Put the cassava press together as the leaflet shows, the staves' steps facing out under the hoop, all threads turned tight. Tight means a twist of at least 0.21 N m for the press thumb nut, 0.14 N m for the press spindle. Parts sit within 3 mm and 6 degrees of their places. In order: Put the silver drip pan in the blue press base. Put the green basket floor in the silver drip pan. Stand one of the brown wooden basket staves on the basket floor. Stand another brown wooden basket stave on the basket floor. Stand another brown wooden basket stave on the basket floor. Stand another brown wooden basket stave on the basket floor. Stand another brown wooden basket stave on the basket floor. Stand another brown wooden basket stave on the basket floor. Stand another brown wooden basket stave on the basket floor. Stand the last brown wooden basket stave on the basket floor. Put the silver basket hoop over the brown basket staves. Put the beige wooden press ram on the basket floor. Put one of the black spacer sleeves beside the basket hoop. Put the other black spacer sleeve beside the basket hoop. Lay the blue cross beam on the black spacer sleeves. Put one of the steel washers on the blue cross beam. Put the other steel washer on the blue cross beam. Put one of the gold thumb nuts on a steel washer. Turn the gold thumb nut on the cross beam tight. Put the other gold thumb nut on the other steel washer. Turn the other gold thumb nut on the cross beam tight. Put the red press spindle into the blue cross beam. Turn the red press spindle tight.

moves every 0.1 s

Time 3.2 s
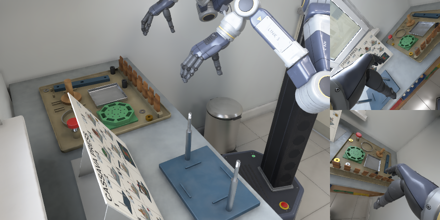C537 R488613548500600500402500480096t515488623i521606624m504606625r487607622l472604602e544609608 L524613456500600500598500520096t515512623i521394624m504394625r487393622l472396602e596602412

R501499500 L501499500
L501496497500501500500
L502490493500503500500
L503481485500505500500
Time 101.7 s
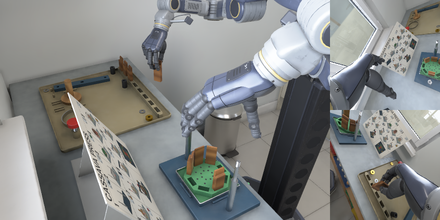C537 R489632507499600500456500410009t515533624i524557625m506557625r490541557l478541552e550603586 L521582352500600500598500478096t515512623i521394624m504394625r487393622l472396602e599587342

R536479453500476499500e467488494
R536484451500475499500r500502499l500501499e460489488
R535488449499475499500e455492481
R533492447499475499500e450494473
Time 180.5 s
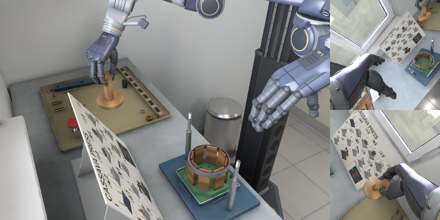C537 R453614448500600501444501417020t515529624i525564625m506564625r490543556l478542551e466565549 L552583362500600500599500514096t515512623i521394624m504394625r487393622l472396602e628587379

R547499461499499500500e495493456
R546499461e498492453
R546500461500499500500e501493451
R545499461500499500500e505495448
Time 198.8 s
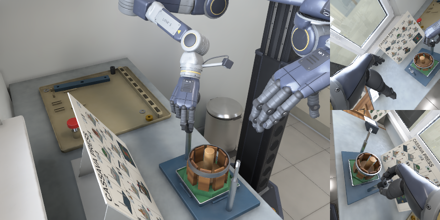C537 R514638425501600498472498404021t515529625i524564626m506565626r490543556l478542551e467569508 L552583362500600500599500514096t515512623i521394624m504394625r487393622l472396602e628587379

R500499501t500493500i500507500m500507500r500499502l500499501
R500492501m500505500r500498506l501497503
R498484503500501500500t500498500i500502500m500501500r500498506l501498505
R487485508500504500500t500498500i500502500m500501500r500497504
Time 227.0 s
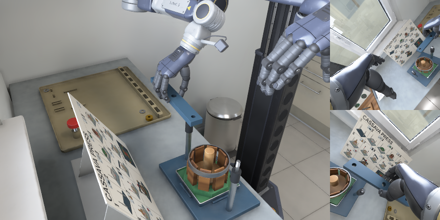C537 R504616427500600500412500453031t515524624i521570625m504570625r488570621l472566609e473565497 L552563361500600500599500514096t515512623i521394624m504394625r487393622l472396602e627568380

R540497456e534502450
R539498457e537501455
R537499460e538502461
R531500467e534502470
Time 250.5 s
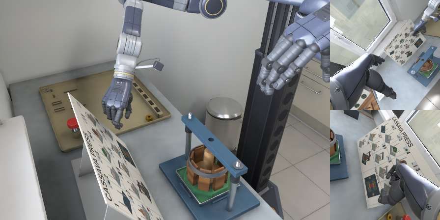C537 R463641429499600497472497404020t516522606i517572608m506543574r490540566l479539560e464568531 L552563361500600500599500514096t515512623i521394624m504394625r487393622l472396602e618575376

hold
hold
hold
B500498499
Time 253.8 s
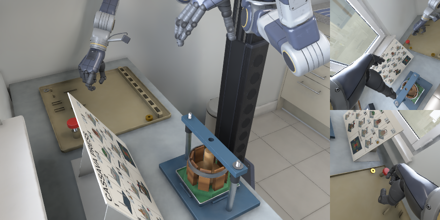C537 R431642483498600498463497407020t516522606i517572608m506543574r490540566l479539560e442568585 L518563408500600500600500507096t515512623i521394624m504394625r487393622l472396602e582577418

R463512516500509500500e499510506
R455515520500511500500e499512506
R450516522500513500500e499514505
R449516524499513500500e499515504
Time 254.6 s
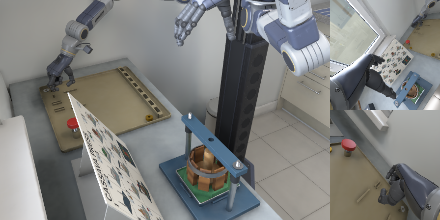C537 R390656503498600498431497427020t516522606i517572608m506543574r490540566l479539560e441579590 L518563408500600500600500507096t515512623i521394624m504394625r487393622l472396602e582577418

R462516542500513500500e502516510
R466516545500514501500e502512510
R468516547500514501500e503510510
R471516548500513500500e504514511
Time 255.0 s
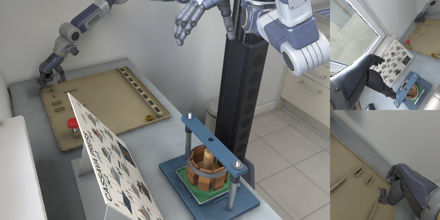C537 R374664523498600498418497443020t516522606i517572608m506543574r490540566l479539560e442585596 L518563409500600500600500507096t515512623i521394624m504394625r487393622l472396602e582577418

R473516546500512500500e503515507
R477515538500510501500
R483514528500508501500
R491516516
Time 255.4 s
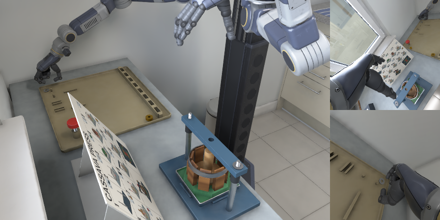C537 R364670538498600498411497455020t516522606i517572608m506543574r490540566l479539560e444591599 L518563409500600500600500507096t515512623i521394624m504394625r487393622l472396602e582577418

R497514506
R501509501
R501502500500501500500
hold
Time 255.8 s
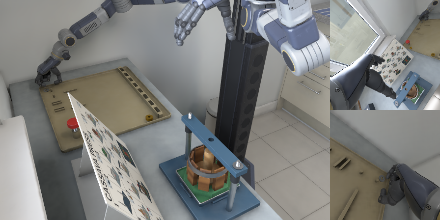C537 R362675541498600498409497458020t516522606i517572608m506543574r490540566l479539560e444595597 L518563408500600500600500507096t515512623i521394624m504394625r487393622l472396602e582577418

hold
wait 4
R502499500
hold
hold
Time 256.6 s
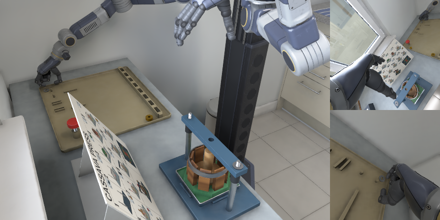C537 R362675540498600498409497458020t516522606i517572608m506543574r490540566l479539560e444594597 L518563409500600500600500507096t515512623i521394624m504394625r487393622l472396602e582577418

hold
R501499500502500498500
R501498499503500494500
R502497498505500490500
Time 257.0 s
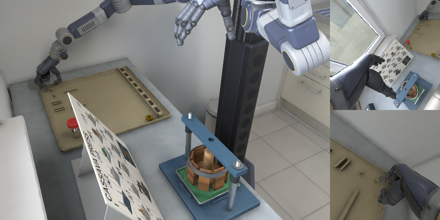C537 R362675540504600502409504458020t516522606i517572608m506543574r490540566l479539560e444594595 L518563409500600500600500507096t515512623i521394624m504394625r487393622l472396602e582577418

R502497497507500487500
R502496496506499487500
R503498497505499489500
R503503499503500493500
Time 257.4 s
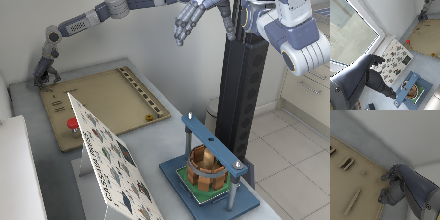C537 R363674539520597510412523458020t516522606i517572608m506543574r490540566l479539560e443596580 L518563408500600500600500507096t515512623i521394624m504394625r487393622l472396602e582577418

R503507500502500497500
R502509502
R503508502
R506505505
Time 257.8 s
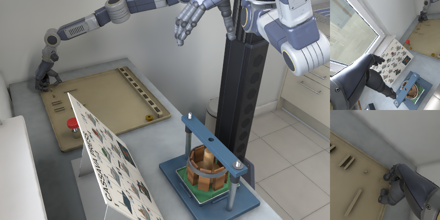C537 R364678539523597512413526459020t516522606i517571608m506543574r490540566l479539560e444599572 L518563408500600500600500507096t515512623i521394624m504394625r487393622l472396602e582577418

R511502509i500501500
R513500512
R512499511e499492526
R508493507
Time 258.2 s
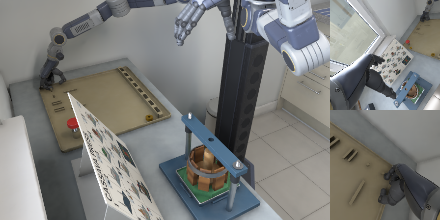C537 R369678543523597512413526459020t516522606i517571607m506543574r490540566l479539560e443596586 L518563409500600500600500507096t515512623i521394624m504394625r487393622l472396602e582577418

R504487503499500500500
R499488500498500503500
R496494498497500507500
R493498497495500512500
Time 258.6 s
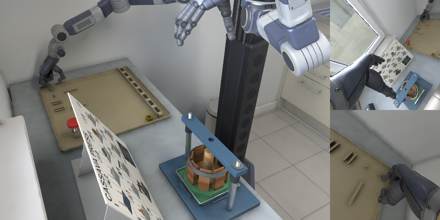C537 R367674542515598508411517458020t516522606i517572608m506543574r490540566l479539560e443593591 L518563408500600500600500507096t515512623i521394624m504394625r487393622l472396602e582577418

R491501496493500515500
R492501496493500513500
R495501497495500510500e502500506
R498501498497500505500
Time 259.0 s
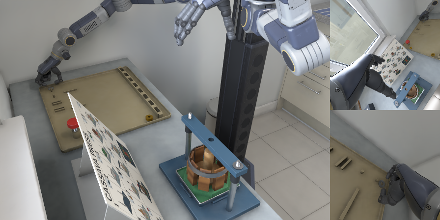C537 R363675540498600500410498457020t516522606i517572608m506543574r490540566l479539560e444594597 L518562409500600500600500507096t515512623i521394624m504394625r487393622l472396602e582577418

hold
R501499501
hold
hold
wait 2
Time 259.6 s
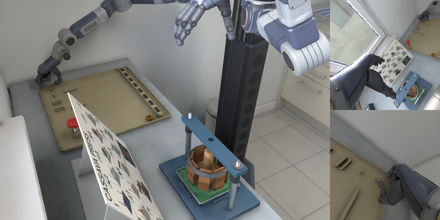C537 R363675540498600499410498457020t516522606i517572608m506543574r490540566l479539560e444594597 L518563409500600500600500507096t515512623i521394624m504394625r487393622l472396602e582577418

R499504500500500501500
R498509500500501501500
R500512500
R500511501
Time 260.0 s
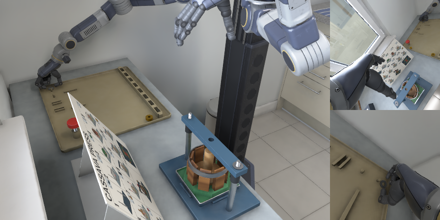C537 R362679540497600499409497458020t516522606i517572608m506543574r490540566l479539560e444596596 L518563408500600500600500507096t515512623i521394624m504394625r487393622l472396602e582577418

R501506501
R501501501
hold
Rt501504500i501496500
Rt501505500i501495500
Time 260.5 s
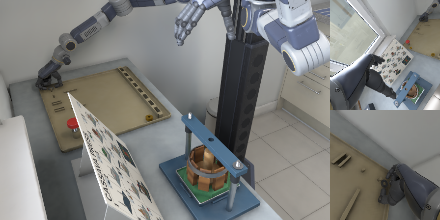C537 R362680540497600499409497458019t516523606i517571608m506543574r490540566l479539560e444598595 L518563409500600500600500507096t515512623i521394624m504394625r487393622l472396602e582577418

Ri501495500
Ri500495500
Ri500495500
Rt500502500i500495500
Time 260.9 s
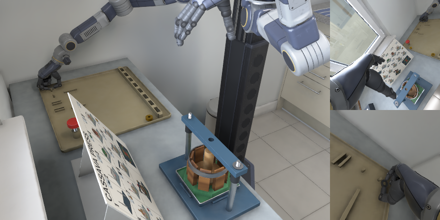C537 R362680540497600499409497458011t517527606i518564608m506543574r490540566l479539560e444598595 L518563409500600500600500507096t515512623i521394624m504394625r487393622l472396602e582577418

Rt500503500i500495500
Rt500499500i500499500
Rt500502499i500497498m500500499r500500499l500500499
Rt500504498i501495497m500500497r500500497l501500497
hold
Rm500500497r500500497l501501497
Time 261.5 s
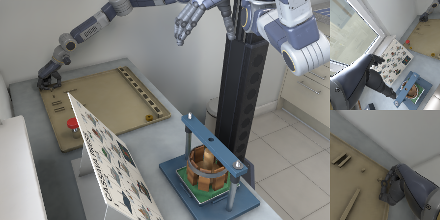C537 R362680540497600499409497458010t517528607i518563608m506543571r490540563l479539557e444598595 L518563409500600500600500507096t515512623i521394624m504394625r487393622l472396602e582577418

Rm500500497r500500497l501500497
Rm500500497l500500498
Rm500500497r500500497l500500498
R501498500
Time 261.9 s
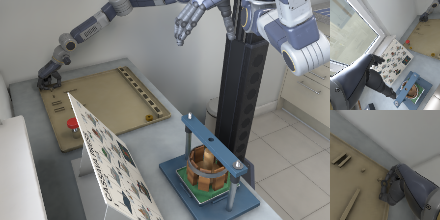C537 R362680540497600499409497458010t517529607i518563608m506543568r490540561l479539555e444598595 L518563409500600500600500507096t515512623i521394624m504394625r487393622l472396602e582577418

R501491500m500500497r500501497l500501498
R503482499
R513478491
R526480482500499500500m500501498r499501499l500501498e496473505
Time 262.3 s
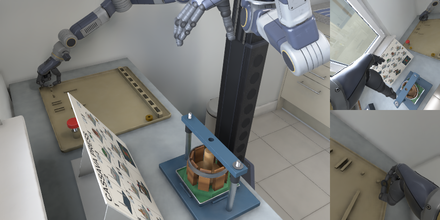C537 R364674538497600499409497458010t517529607i518563608m506543565r490541558l479540553e444592598 L518563409500600500600500507096t515512623i521394624m504394625r487393622l472396602e582577418

R537482473500498500500e496469501
R545483467500498500500
R550484463m500501499r500501499l500501499
R550483462500499499500e498483491
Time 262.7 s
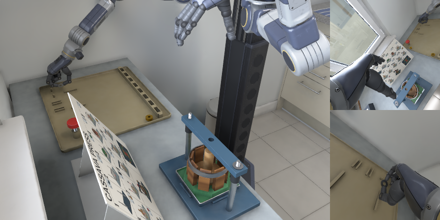C537 R382667525496600499410496456010t518529607i518563608m506545563r490542557l478541551e443580598 L518563408500600500600500507096t515512623i521394624m504394625r487393622l472396602e582577418

R549483462500498499500e497487486
R549483463500498499500e497490484
R549483463e497492481
R549483463500498500500e497493477
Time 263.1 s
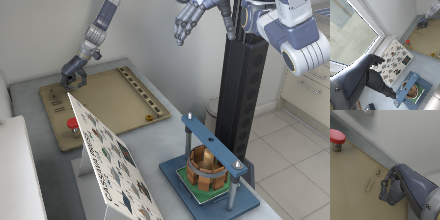C537 R404659508497600499412497453011t518529607i518563608m506545563r490542556l478542551e442575592 L518563408500600500600500507096t515512623i521394624m504394625r487393622l472396602e582577418

R550483463e497495473
R549483464500498500500e498495470
R549484463e500493464
R549484463500498499500e502494461
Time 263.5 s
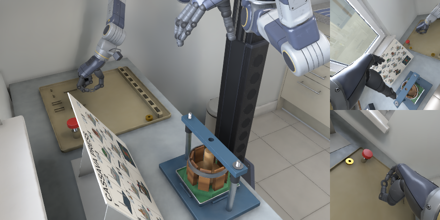C537 R426652492496600499413496451011t518529607i518563608m506545563r490542556l478542551e441572578 L518563408500600500600500507096t515512623i521394624m504394625r487393622l472396602e582577418

R549482463500498499500e504496460
R548483464500498500500e507497457
R549484464500498500500e510497456
R549483464500498500500e514498454
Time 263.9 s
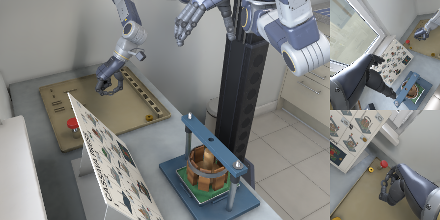C537 R447645475497600499414497448011t518529607i518563608m506545563r490542556l478542551e444570560 L518563408500600500600500507096t515512623i521394624m504394625r487393622l472396602e582577418

R548483464500498500500e517498455
R548483464e521497455
R548483464500498500500e525497456
R549483464e529498457
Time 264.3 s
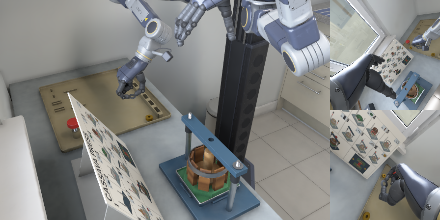C537 R469637458497600499416497446011t518529607i518563608m506545563r490542556l478542551e454569540 L518563408500600500600500507096t515512623i521394624m504394625r487393622l472396602e582577418

R549483464500498500500e533499458
R549482464499498500500e536499461
R548482465499498500500e540499463
R548482465499498500500e544501465
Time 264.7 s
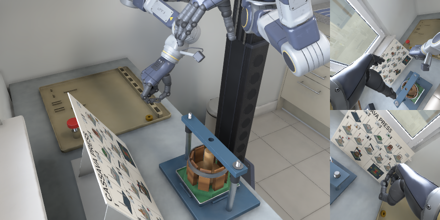C537 R491630442497600499417497444011t518529607i518563608m506545563r490542556l478542551e470568522 L518563408500600500600500507096t515512623i521394624m504394625r487393622l472396602e582577418

R547483465499498500500e548501468
R544485468500498500500e550502472
R536489474e544502480
R526495482499499500500
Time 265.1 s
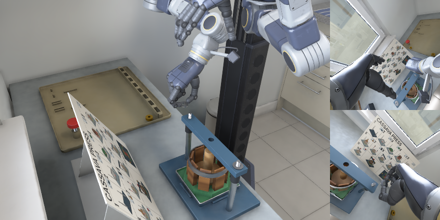C537 R510624427497600500419497442011t518529607i518563608m506545563r490542556l478542551e491568511 L519563408500600500600500507096t515512623i521394624m504394625r487393622l472396602e581577418

R514504491
R505512497
R500510501
hold
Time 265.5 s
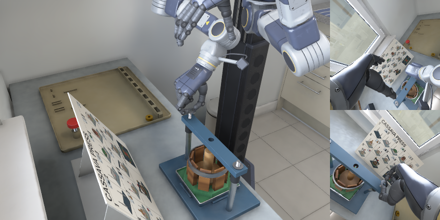C537 R513627425497600499419497442011t518529607i518563608m506545563r490542556l478542551e496571509 L518563408500600500600500507096t515512623i521394624m504394625r487393622l472396602e581577418

hold
hold
R501499501
hold
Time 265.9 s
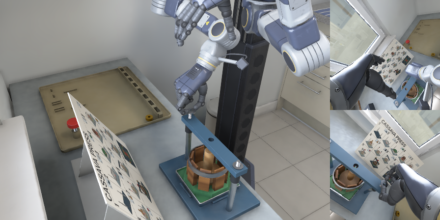C537 R514627424497600499419497442011t518529607i518563608m506545563r490542556l478542551e495571509 L518563408500600500600500507096t515512623i521394624m504394625r487393622l472396602e581577418

hold
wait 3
R500499503
hold
R499499503
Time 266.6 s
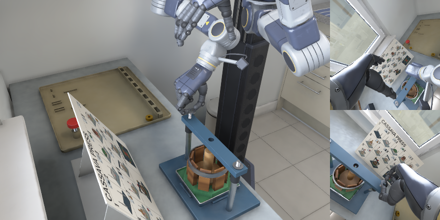C537 R514627425497600499419497442011t518529607i518563608m506545563r490542556l478542551e495571509 L518563408500600500600500507096t515512623i521394624m504394625r487393622l472396602e581577418

hold
hold
R499501502
R498503503
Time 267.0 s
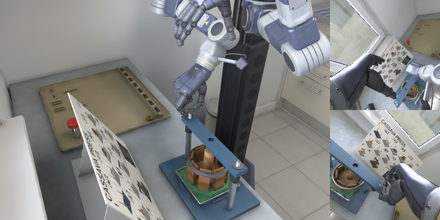C537 R513627425497600499419497442011t518529607i518563608m506545563r490542556l478542551e495571509 L518563408500600500600500507096t515512623i521394624m504394625r487393622l472396602e581577418

R499505503
R500506503
R500507502
R500507502
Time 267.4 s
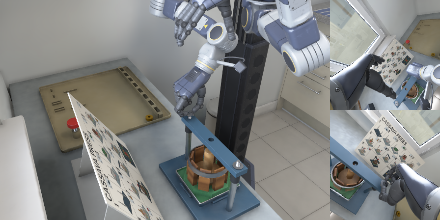C537 R513630425497600499419497442011t518529607i518563608m506545563r490542556l478542551e494572509 L518563408500600500600500507096t515512623i521394624m504394625r487393622l472396602e581577418

R500508502
R500508502
hold
hold
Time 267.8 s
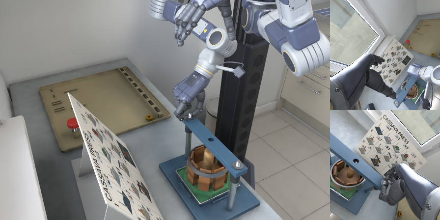C537 R513634425497600499419497442011t518529607i518563608m506545563r490542556l478542551e494574509 L518563408500600500600500507096t515512623i521394624m504394625r487393622l472396602e581577418

hold
hold
R500500501
hold
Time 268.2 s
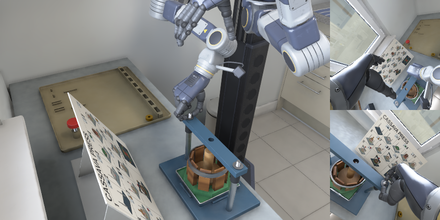C537 R513634425497600499419497442011t518529607i518563608m506545563r490542556l478542551e494574509 L518563408500600500600500507096t515512623i521394624m504394625r487393622l472396602e581577418

hold
hold
Lr500502500
Li501500500m501500500r500520501l501508504
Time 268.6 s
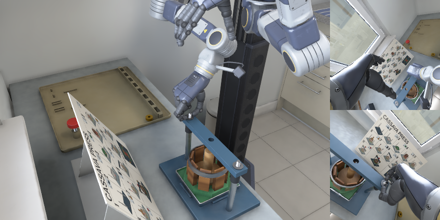C537 R513634425497600499419497442011t518529607i518563608m506545563r490542556l478542551e494574509 L518563408500600500600500507096t515512623i521394624m504394625r487395622l472396602e581577418

Li502500500r501551487l503537506
Li502500500m502500500r502562457l507561486
Lr502541448l506553460
Lr502514463l504526456
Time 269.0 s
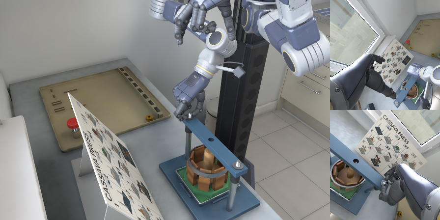C537 R513634425497600499419497442011t518529607i518563608m506545563r490542556l478542551e494574509 L518563408500600500600500507096t515512623i523394624m506394625r490460575l479461578e581577418

Lr501501487l500503475
Ll500500492
Rt499502499i501496499r500501500 Lr500499496l501500495
Rt499501499i500499499 Ll500500496
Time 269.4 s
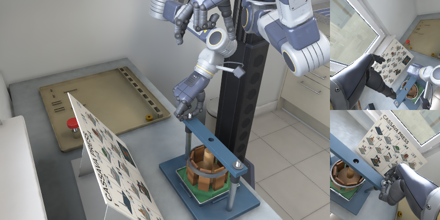C537 R513634425497600499419497442011t517529607i518563608m506545563r490543556l478542551e494574509 L518563408500600500600500507096t515512623i523394624m506394625r490460567l479462561e581577418

R501500502t500499500i500501500r500499500 Lr500500498l500499497
Rt500497500i499502500r500499500
R500500502t500495501i500504500
Rt500495502i500505500
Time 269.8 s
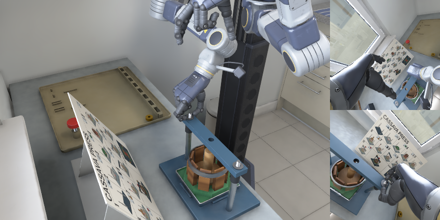C537 R513634425497600499419497442015t517526607i517566608m506545563r490542556l478542550e494574509 L518563408500600500600500507096t515512623i523394624m506394625r490460567l479461560e581577418

R500499502t499493501i499508500m500499505r500500503l500498503
R500491502i499505500m500498507r500499503l500499503
R498483504500499500500t499495499m500498507r500499507l501498506 L500500503t500496501i500507501m500504500
R488481511500496500500t500500499m500500506l501499503e481485508 L498505507t500488501i500515501m500512500e506503502
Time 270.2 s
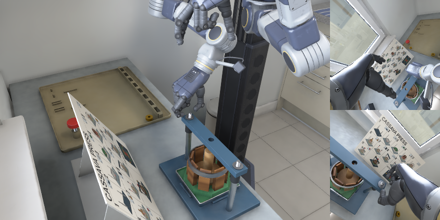C537 R512630426497600499419497441023t516520607i517572608m506543569r490541560l478540554e493573509 L518563408500600500600500507096t515511623i523397625m506395625r490460567l479461560e581577418

R477483519500493500500t500502499m500500505 L495513512i501514501m500512500e512506501
R464487529500489500500i500499500r500500502l500500502 L491524520500501500500t500487500i501511500m500512500e520509503
R455490537500485499500t500502500r500500502 L486533527t500488500i500511500m500512500e527508504
R450491540501483499500r500500502 L484541532500501500500t500487500i500511500m500512500e525511506
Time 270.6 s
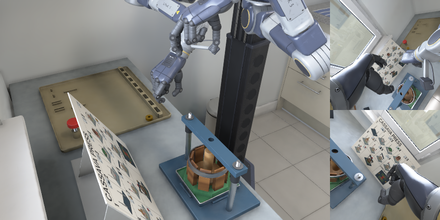C537 R495624439498600498432497426020t516522606i517571608m506543574r490541565l478539558e471566522 L513575417501600500600499506063t515493624i524416626m506413625r490460567l479461560e590579419

R450489540501483499500l500500502 L483545535t500487500i500511500m500512500e514518504
R451490540501484499500 L483547536500501501500t500489500i500505500m500511500e504526503
R451490540501484500500 L483547535500502501500t500497500i500505500m500505500e497530502
R451491540501483499500l501500501 L483547535t500498500m500504500e494529502
